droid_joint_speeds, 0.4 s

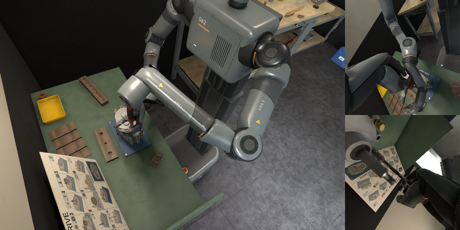R joints 5 34 -51 101 -81 -24 13, 538 -31 1067, 99 -16 1, 16 98 -15, 13, tips 17 32 124, 25 62 125, 6 62 124, -14 63 121. L joints 54 38 -50 111 90 -81 -52, 460 -29 1140, 14 1 -99, 55 83 9, 13, tips 20 -33 122, 25 -60 123, 6 -64 124, -13 -40 59. Torso joints 843. Base. Camera 698 393 1807, -42 -39 -82, -77 63 10

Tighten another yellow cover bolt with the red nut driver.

[0.01, 0.00, 0.00, 0.00, 0.00, 0.00, 0.00, 0.86, 0.000, 0.000, 0.000, 0.000, 0.000, 0.000, 0.000, 0.000, 0.000, 0.000, 0.000, 0.000, 0.00, 0.00, 0.00, 0.00, 0.00, 0.00, 0.00, 0.96, 0.000, 0.000, 0.000, 0.000, 0.000, 0.000, 0.000, 0.000, 0.000, 0.000, -0.002, -0.003, 0.000, 0.000, 0.000, 0.000]
